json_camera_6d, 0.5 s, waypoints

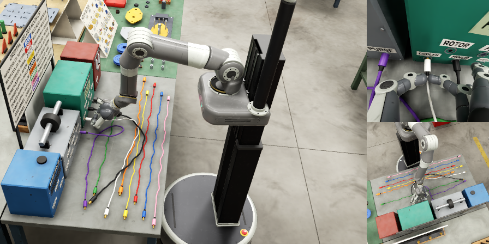R -462 -13 2109, -71 40 57, 8 -77 64, 0, tips 0 -13 158, 30 107 170, 0 10 161, -30 107 170. Base. Camera 1490, 9 -73 -67
{"arm": {"position": [-0.462, -0.013, 2.109], "rotation": [-0.696, -0.502, -0.514, 0.083, -0.766, 0.637], "gripper": 0.000, "thumb": [0.000, -0.013, 0.158], "index": [0.030, 0.107, 0.170], "middle": [0.000, 0.010, 0.161], "ring": [-0.030, 0.107, 0.170]}, "base": [0.000, 0.000, 0.000]}

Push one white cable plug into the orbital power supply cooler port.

{"arm": {"position": [-0.473, -0.016, 2.106], "rotation": [-0.695, -0.502, -0.514, 0.083, -0.766, 0.637], "gripper": 0.000, "thumb": [0.000, 0.005, 0.146], "index": [0.030, 0.095, 0.176], "middle": [0.000, -0.017, 0.140], "ring": [-0.030, 0.099, 0.175]}, "base": [0.000, 0.000, 0.000]}
